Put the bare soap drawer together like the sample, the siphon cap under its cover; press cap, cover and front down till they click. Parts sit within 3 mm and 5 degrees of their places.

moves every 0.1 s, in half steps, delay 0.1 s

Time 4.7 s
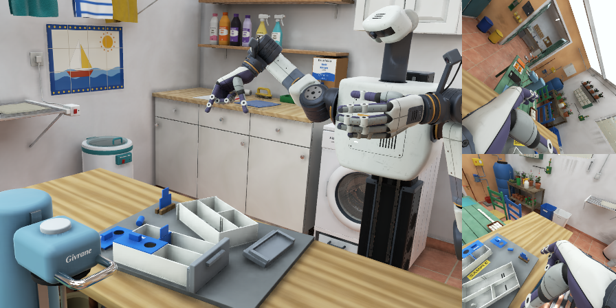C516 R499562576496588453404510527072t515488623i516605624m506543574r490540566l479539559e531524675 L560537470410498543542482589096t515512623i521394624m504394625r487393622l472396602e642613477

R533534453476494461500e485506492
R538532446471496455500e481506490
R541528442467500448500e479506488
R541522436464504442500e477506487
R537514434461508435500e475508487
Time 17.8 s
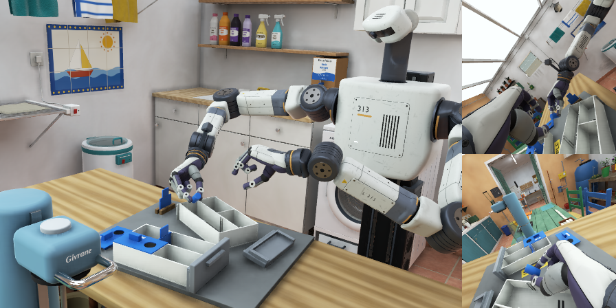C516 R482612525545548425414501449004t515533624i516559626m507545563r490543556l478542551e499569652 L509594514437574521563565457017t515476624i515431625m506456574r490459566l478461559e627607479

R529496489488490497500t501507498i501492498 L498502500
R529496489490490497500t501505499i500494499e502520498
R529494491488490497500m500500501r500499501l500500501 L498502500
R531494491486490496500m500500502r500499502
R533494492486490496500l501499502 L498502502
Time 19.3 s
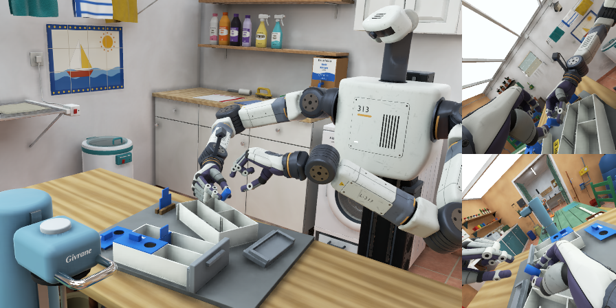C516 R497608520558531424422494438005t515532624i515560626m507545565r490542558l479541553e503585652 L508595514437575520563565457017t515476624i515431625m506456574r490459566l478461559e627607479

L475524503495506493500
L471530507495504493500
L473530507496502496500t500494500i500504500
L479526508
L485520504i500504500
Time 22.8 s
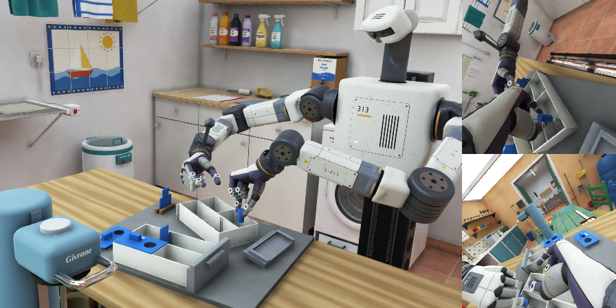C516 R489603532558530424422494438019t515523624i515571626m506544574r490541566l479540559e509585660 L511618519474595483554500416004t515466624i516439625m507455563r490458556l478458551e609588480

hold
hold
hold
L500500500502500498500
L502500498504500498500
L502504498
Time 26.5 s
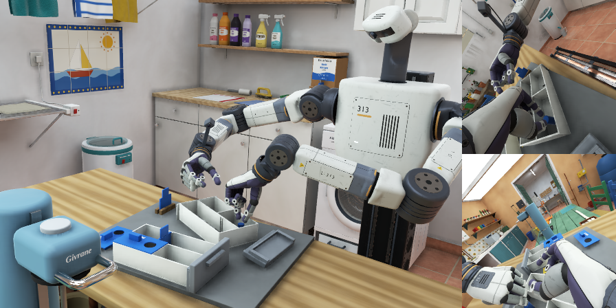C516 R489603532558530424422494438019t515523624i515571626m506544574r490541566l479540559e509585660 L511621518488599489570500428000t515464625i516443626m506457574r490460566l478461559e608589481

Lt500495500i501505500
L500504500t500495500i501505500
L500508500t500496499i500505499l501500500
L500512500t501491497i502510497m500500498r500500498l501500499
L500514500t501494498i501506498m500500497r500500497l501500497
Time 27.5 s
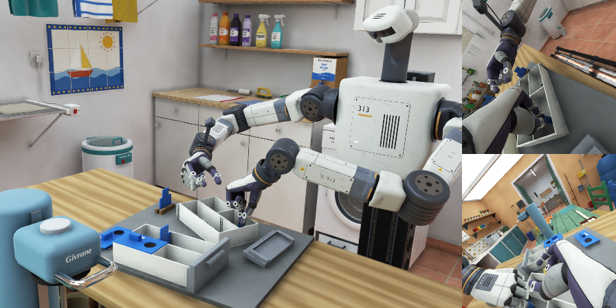C516 R489603532558531424422494438019t515523624i515571626m506544574r490541566l479540559e509585660 L511624519486598488570501428000t514460625i517449625m506457569r490460561l479460555e608591482

L500540496t502487495i502512495m500500497r500499497l500500498
L500540496t503486495i503514494m500500497l500499498
Li503515494m500500497r500499498l500499498
Lt503485495m500499498r499499498l500499498
L502540496500500496500
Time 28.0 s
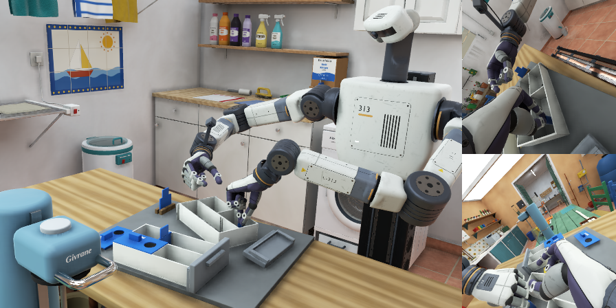C516 R489603532558531424422494438019t515523624i515571626m506544574r490541566l479540559e509585660 L510624518485598488570502428000t516460625i521449626m506456564r490459558l478459552e609591482

Lm500499498r499499498
hold
L500528496
L496502498500500498500e503492494
L492476497500500502500i497512495r500499499l500500499
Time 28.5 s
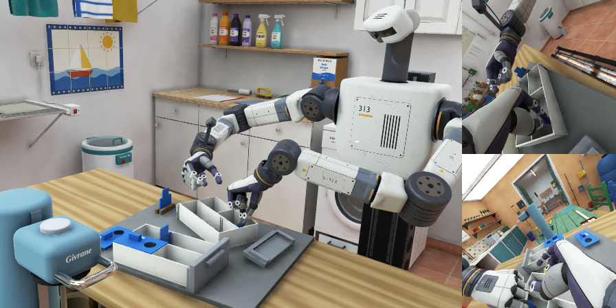C516 R489603532558531424422494438019t515523624i515571626m506544574r490541566l479540559e509585660 L511624519486598488570501428000t512458624i522451625m506455563r490458556l478459552e609591481

L494452499
L500440502t504492497i497508497
L502448502t505501501i498497501m500501504r500501503l501501503
L502468500m500501507r500502506l501502505
Lm500501508r500502507l501502506
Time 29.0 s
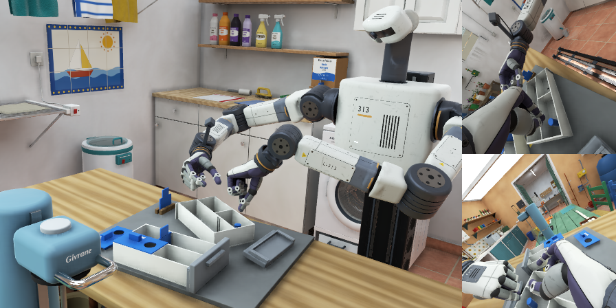C516 R489603532558531424422494438019t515523624i515571626m506544574r490541566l479540559e508584660 L511614519484598488570502428000t509458624i517452625m506456564r490458557l478459552e608586480

Lt507493498i501505498m500500506r500501505l501501505
Lt506489497i501509497m500500501r500500501l500500501
L500500500t506493498i501505498m500500497r500500497l501499498
R498500498502498502500t500495500i500504500 L502500498t506496499i501503499r500500497
R477504487507496509500i500505500 L518492484500498500500t506497499i501502499r500500498l500499498
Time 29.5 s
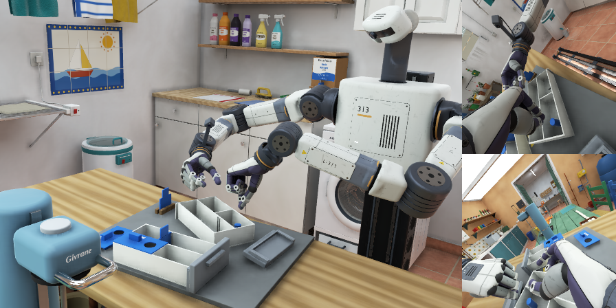C516 R489603532558531424422494438020t515523624i515572626m506544574r490541566l479540559e508584660 L511613519485598488570502428000t509457624i517451625m506457568r490459561l479460555e608585480

R450506474516496518500t500495500e466482462 L540482464502494502500
R435506467523494527500e461488450 L558476450502490502500
R435506465527494531500e466504444 L564474447504488502500
R437506465530492535500e471522436 L566470445504486502500t505497499i501502499
R437506465534492538500e472524429 L571468439504484504500i501502500
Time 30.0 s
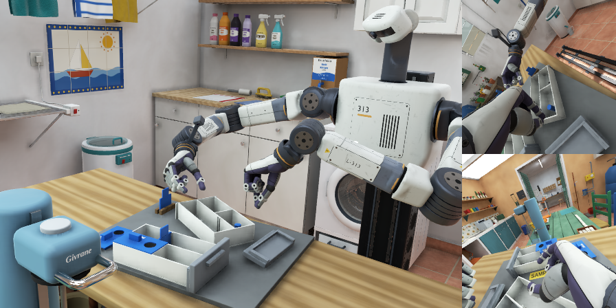C516 R476606526554553434427491433027t515518624i515576626m506544574r490541566l479540559e502583651 L522608509483598489575505434000t510457623i518450625m506457568r490459560l478460554e618586472

R433506465538492542500e469518418 L578466432506482505500t504497499
R438506463537492544500 L582466430506480505500
R442506463537492544500 L582466430506480505500i500502499
R444506464537492544500 L582464432504482504500i500501499
R441506465539490545500 L577466436504484502500t503498499
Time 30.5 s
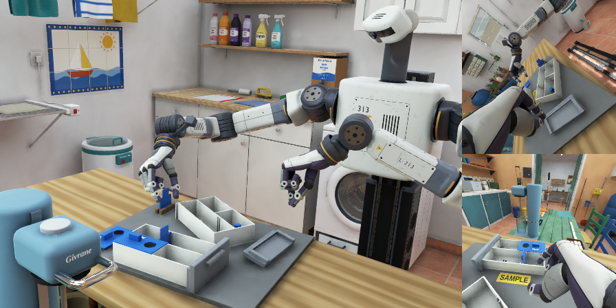C516 R459609517530588463437489423027t515518624i515576626m506544574r490541566l479540559e494587627 L543598491480597490585512448000t510457623i519450625m506457568r490459560l478460554e644586461

R442508463540490543500 L564470445504488502500
R442510463538490542500 L547480459
R440514461537490544500 L524490479500498500500
R436518463537490544500
R430526460537490544500
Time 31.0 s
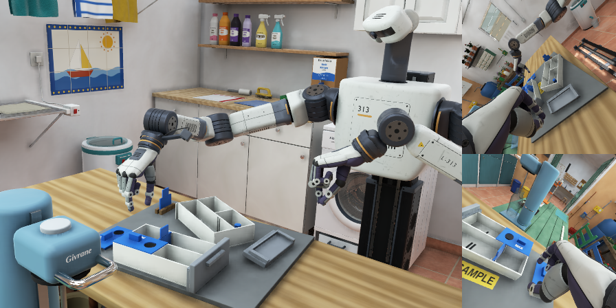C516 R442612509497600496447495415027t515518624i515576626m506544574r490541566l479540559e490584605 L554593482480597490587513453000t510457623i519450625m506457568r490459560l478460554e656584459

R431534464534492540500
R445542474527494531500
R463538486518496522500 Lt503498499i501500500
R482524496
R494508499502498504500
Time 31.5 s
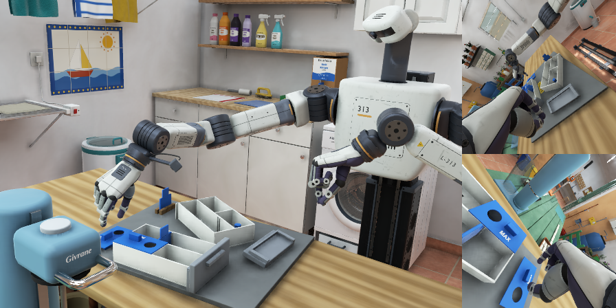C516 R430620504474595515452501412027t515518624i515576626m506544574r490541566l479540559e492582590 L553594482480597490587513453000t511457622i520450625m506457568r490459560l478460554e655584459

Lt503499500
hold
hold
hold
R494518503
R489534505498502500500
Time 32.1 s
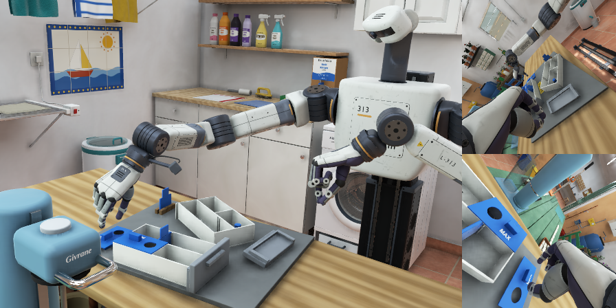C516 R429621505473595515453501412027t515518624i515576626m506544574r490541566l479540559e492583590 L553593482480597490587513453000t511458622i520450625m506457568r490459560l478460554e655584459

R487544507
R487540507t500506500i500494500
R489532505
R494526503t500506500i500494500
R498516502t500505500i500494500
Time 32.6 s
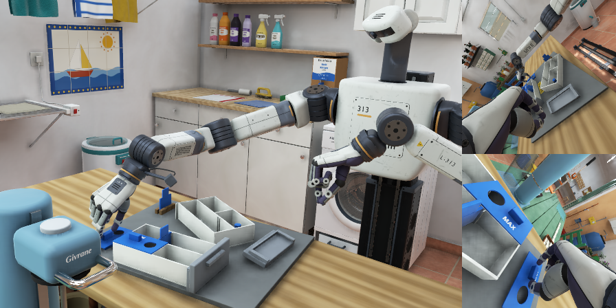C516 R426630506474595515452500412019t515523624i515571626m506544574r490541566l479540559e493586590 L553593482480597490587513453000t511458622i520450625m506457568r490459560l478460554e655584459

Rt500504500i500494500
Rt500504500i500493500
Rt499500500i500497500
Rt500507499i501491498m500500499r500500499
Rt501513496i502486495m500500497r500500497l500500497
Rt502519495i503482494
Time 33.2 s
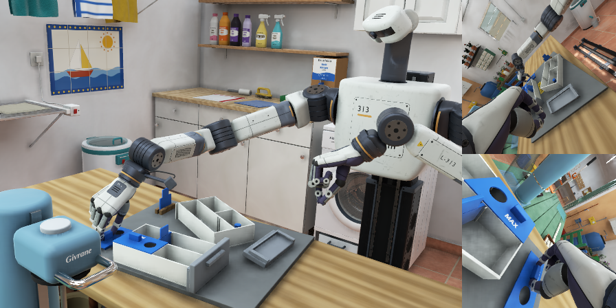C516 R426631506473595514452500412015t515525625i515566626m507544574r490541565l479540559e493586590 L553593482480597490587513453000t511458622i520450625m506457568r490459560l478460554e655584459

R500490500m500500497r500500497
R500470500500496500500t502519495i503482495m500500497r500500497l500500498
R508440501500490500500m500500497l501501498e490474517
R524414505500484500500m500500497r500500497l501501498e485468529
R547406509500476500500e485472547
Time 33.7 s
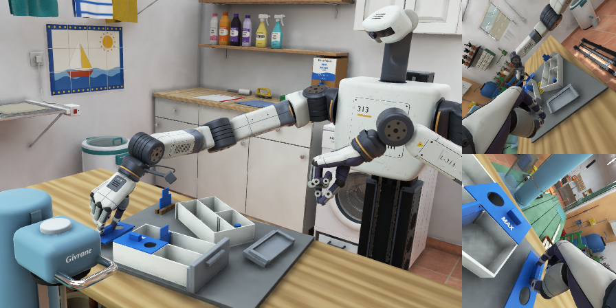C516 R427623506473595514456500410014t515526624i515565626m507544569r490540561l479540555e491582593 L553594482480597490587513453000t511458622i520450625m506457568r490459560l478460554e655584459

R573418514498470498500m500500497r500500497l500500498e486482557
R595442516500464498500 L500500500
R608466520500462498500 Li499501500
R614484520500460498500m500500497r499501498l500501498
R616494521500458498500 Lt503498500
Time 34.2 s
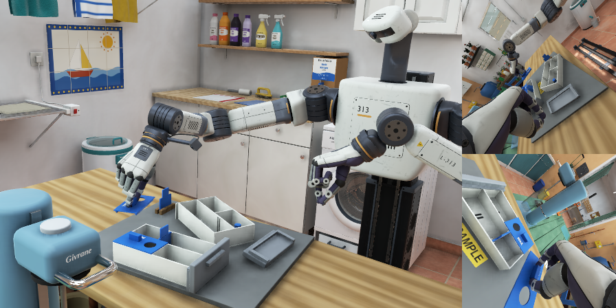C516 R448608510470595505482500402014t515526624i515565626m507544566r491540558l479540553e489580608 L553594482480597490587513453000t511458622i519450625m506457568r490459560l478460554e655584459

R618498521500456498500
R618498521500456498500
R619496519500456498500m500501499r500502499l500500499
R619498519500458498500
R617500519500460498500
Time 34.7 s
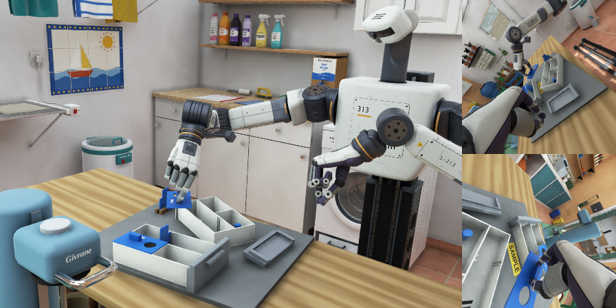C516 R477606514470595494518500402014t515526624i515565626m507545563r490542556l478542551e490581620 L553594482480597490587513453000t511458623i519450625m506457568r490459560l478460554e655584459

R617502519500462498500
R613514518500466498500e502496518 Lt502498499
R607530518500470498500e504504517
R583542515500478498500 Li501501500
R547544509500486498500
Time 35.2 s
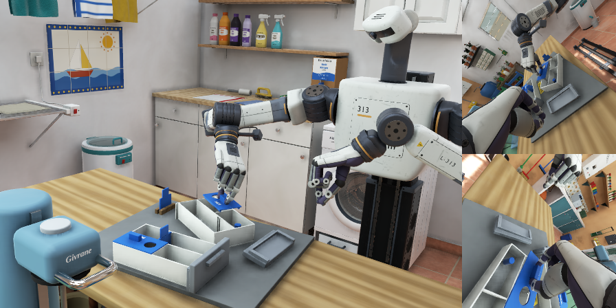C516 R504610519473595486546500411014t515526624i515565626m507545562r490543556l478542550e491582624 L553594482480597490587513453000t511458622i519450625m506457568r490459560l478460554e655584459

R516536502
R502518500
R500506500
hold
hold
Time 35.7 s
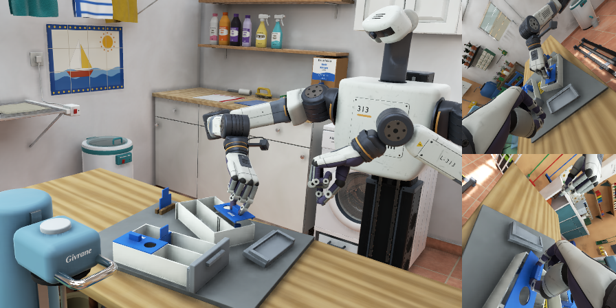C516 R508616519475596485549500413014t515526624i515565626m507545562r490543556l478542550e492583625 L553594482480597490587513453000t511457622i520450626m506457568r490459560l478460554e655584459

R498500498503500494500
R496500496507502487500 Lt503498500
R497504494510502485500
R498508496
R500512498 Li499501499
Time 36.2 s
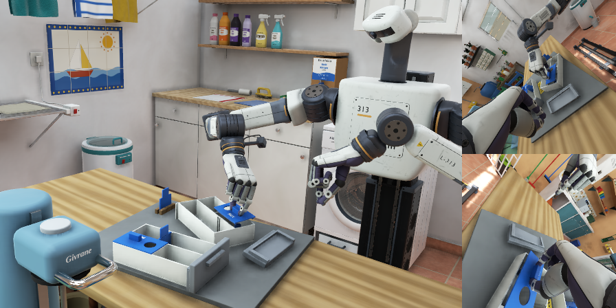C516 R508617519482598490549500413014t515526624i515565626m507545562r490543556l478542550e492584623 L553594482480597490587513453000t511457623i520450626m506457568r490459560l478460554e655584459

R500512500
R498510500
R496506498
R496504498498500504500 Li500501500
R500506500495500510500
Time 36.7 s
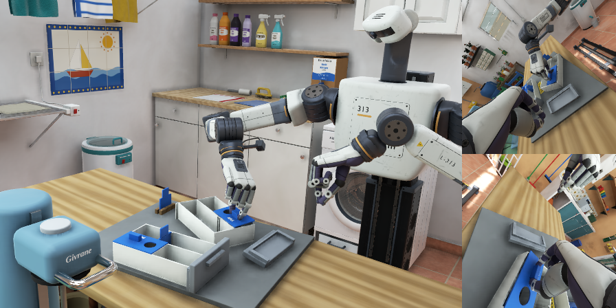C516 R507619518482598490549500413014t515526624i515565626m507545562r490543556l478542550e492585623 L553594482480597490587513453000t511457623i519449625m506457568r490459560l478460554e655584459

R504508504493500513500 Lt502499499
R506510505493500511500
R506510503495500510500
hold
R498500500502500496500t503518495
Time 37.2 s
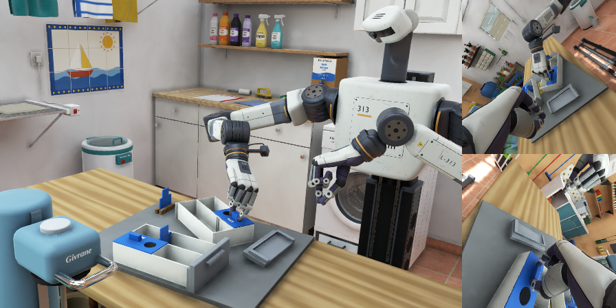C516 R508620519473595484549500413014t515526624i515565626m507545562r490543556l478542550e492585625 L553593482480597490587513453000t511458622i519449625m506457568r490459560l478460554e655584459

hold
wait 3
Lt502498500
R500504500
R500510500500500498500
R500516500
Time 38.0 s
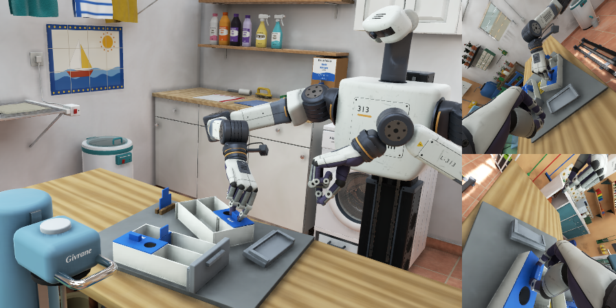C516 R508620519475596486549499413014t515526624i515565626m507545562r490543556l478542550e492585625 L553593482480597490587513453000t511458622i519449625m506457568r490459560l478460554e655584459

R500524502
R500532502
R498538502t502518495i503482494
R498540502
hold
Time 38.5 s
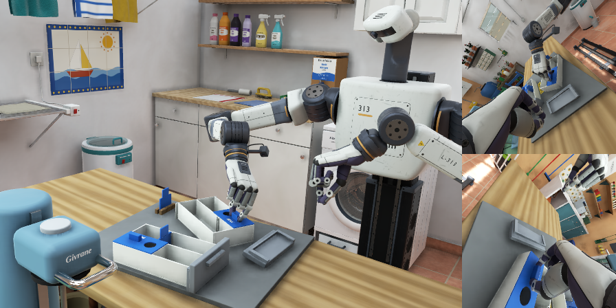C516 R508620519474595484548498412014t514526624i515566626m507545562r490543556l478542550e493585625 L554593483479597489587513453000t511458622i519449625m506457568r490459560l478460554e655584459

hold
hold
R498522500
R500506500t502514497i502486496
R502502498t501505499i501495499
R502498498t500499500i500501500
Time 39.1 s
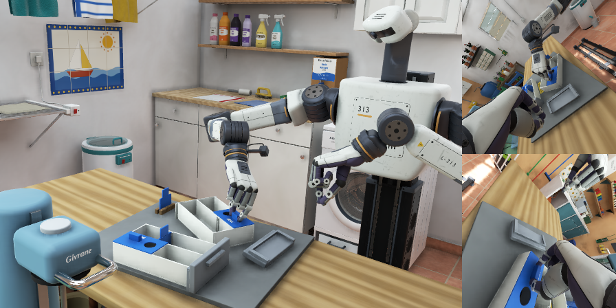C516 R508620518476596486548499412015t515525624i515565625m507545562r490543556l478542550e492585625 L553594482480597490587513453000t511458622i519449625m506457568r490459560l478460554e655584459

Rt500497500i500504500
R502496500t500495500i500505500
R500478500498500502500t500491500i500511500m500499505r500498504l501498502
R500460500498502502500t500493500i500508500m500498507r500499504l500498505
R500446500t500497500i500505500m500498508r500498507l500499504
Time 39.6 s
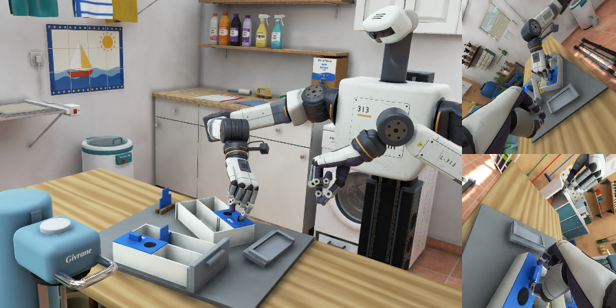C516 R508616518475596485548499412028t514517624i515576626m507544566r490541558l479540552e492584625 L553594482480597490587513453000t511458622i519449625m506457568r490459560l478460554e655584459

R500448500m499500506r500499505l500499506
R500466500i500499500m499500505r500500504
R498486500r500500502l501499504
Rm500500502r500500502
R500500500
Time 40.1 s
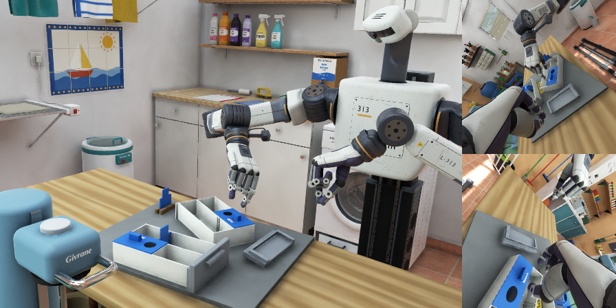C516 R508609518475596485548499412027t514517624i515576626m506543574r490541564l479539559e491582623 L553594482480597490587513453000t511458622i519449625m506457568r490459560l478460554e655584459

Rt501501500r500500502
Rt501500500i500501500m500500501
Rt500494502i501509502m500501512
Rt500483501i502518501m499510532
Rt500475499i506522499m498538547
Rt500477497i506520497m499559538
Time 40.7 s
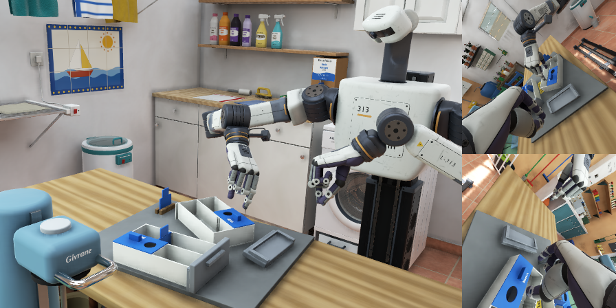C516 R508609518475596485548499412054t515503625i517592627m505552606r490541566l479539559e491582623 L553594482480597490587513453000t511458622i519449625m506457568r490459560l478460554e655584459

Ri504514498m500547520
Ri504507499m502531504
Rm502512500
hold
hold
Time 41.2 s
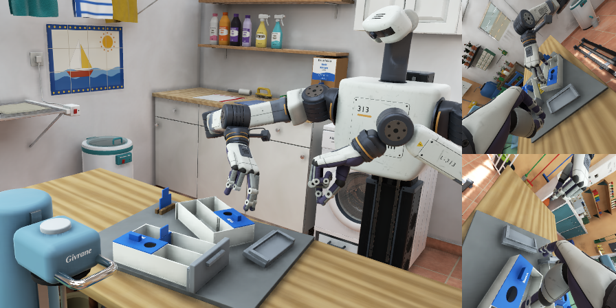C516 R508609518475596485548499412096t515488623i524606624m506606626r490541566l479539559e491582623 L553594482480597490587513453000t511458622i519449625m506457568r490459560l478460554e655584459

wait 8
R478498520498496500500t500518502i500486501m500489500
R453498543498490502500i500485501
R430496567500484502500t500516501i500487500m500489499
R423496576500478502500t500511500i500489500m500489500
R417496579500474502500t500512500i500488500m500488500
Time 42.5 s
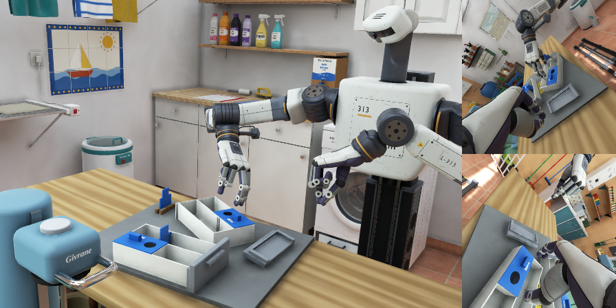C516 R501608525475595483553499415073t515505625i524591625m506595625r490541566l479539559e492578632 L553594482480597490587513453000t511458622i519449625m506457568r490459560l478460554e655584459

R415496577498472502500t500515500i500488500m500488500
R415494577498470504500i500489500m500488500
R417494579500470504500t500509500i500488500m500488500
R417496579500470504500t500509500i500488500m500488500
R417498577500470502500t500508500i500494500m500488500
